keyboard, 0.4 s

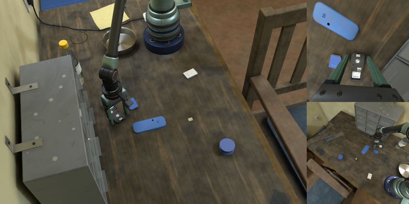R -197 1051 741, 0 100 0, -78 0 -63, 56. Camera 1067, -5 79 60, 100 7 0

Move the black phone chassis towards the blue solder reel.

> r17
